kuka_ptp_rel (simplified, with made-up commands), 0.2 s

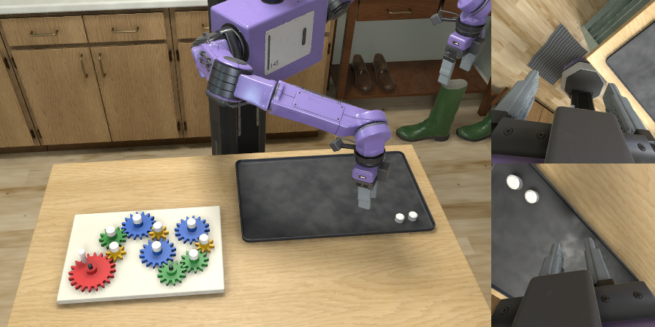R joints 115 32 56 74 -41 -84 38, 626 -211 978, 12 4 -99, 35 -94 0, 33. L joints 147 20 30 78 -3 -97 53, 556 211 1125, 0 0 -100, 0 -100 0, 94. Torso joints 729. Base. Camera 1094 -1007 1912, -55 48 -68, 66 75 -1

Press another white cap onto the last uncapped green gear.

R: PTP_REL {A1 -4.97, A2 -9.27, A3 1.81, A4 -12.11, A5 2.51, A6 -1.27, A7 -6.04}
